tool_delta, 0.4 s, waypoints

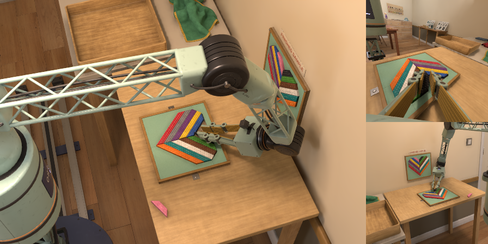R 38 1486 1000, -79 46 41, 46 0 89, 19. Camera 2343, -3 82 58, 100 3 0

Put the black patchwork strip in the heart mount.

R493500502500498500481
